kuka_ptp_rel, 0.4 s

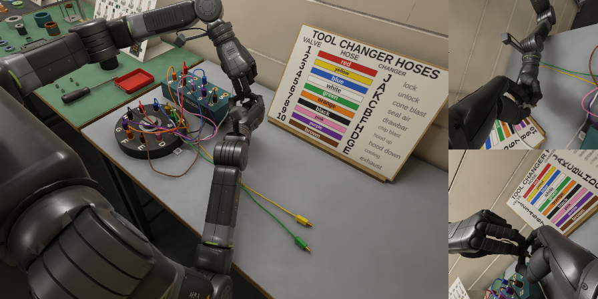R joints 18 9 -24 108 4 -29 102, 558 -21 165, 50 87 0, 87 -50 0, 4, tips 19 33 106, 18 59 108, 7 45 62, -10 43 56, -22 42 51. L joints 86 15 -71 64 109 -75 -80, 548 -31 188, 29 -17 -94, 50 87 0, 9, tips 15 -33 124, 24 -55 125, 6 -58 125, -10 -40 60, -21 -39 55. Torso joints 314. Base. Camera 17 -406 645, 53 43 -73, 64 -77 0

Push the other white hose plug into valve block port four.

R: GRIP(4.4)
R: SET_thumb({thumb_x -0.4, thumb_y -9.8, thumb_z 4.7})
R: SET_index({index_x -1.2, index_y 7.6, index_z 1.9})
L: GRIP(0.0)
L: SET_ring({ring_x 0.0, ring_y 0.0, ring_z -1.8})
L: SET_little({little_x -0.4, little_y -1.2, little_z -2.3})
